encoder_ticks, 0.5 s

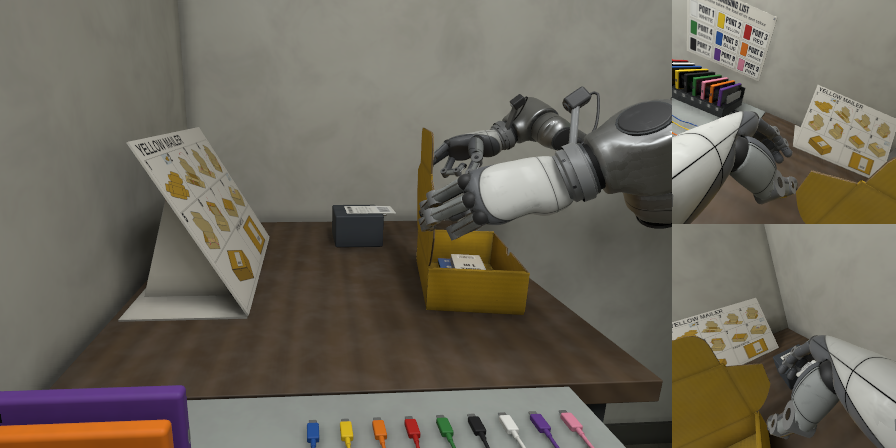R joints 10 18 -22 108 -1 -54 85, 664 -173 170, 44 60 -66, 82 -56 4, 62, tips 12 12 134, 26 89 135, 7 90 135, -11 44 71. L joints 22 42 -43 97 -6 -36 128, 717 210 177, 49 -67 -56, -81 -59 0, 29, tips 15 -28 134, 26 -73 136, 7 -73 136, -11 -43 71. Torso joints 857. Base. Camera 800 795 315, 10 -96 -26, -99 -10 1
2160,2248,1798,3279,2033,1439,3013,62,12,12,134,26,89,135,7,90,135,-11,44,71,2299,2527,1553,3154,1980,1638,3508,29,15,-28,134,26,-73,136,7,-73,136,-11,-43,71,857,0,0,2048

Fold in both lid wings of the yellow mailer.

2205,2250,1839,3189,2093,1534,3041,62,12,11,134,26,89,135,7,90,136,-11,44,71,2298,2528,1553,3157,1981,1637,3507,30,15,-28,134,25,-73,135,7,-73,135,-11,-43,71,858,0,0,2048
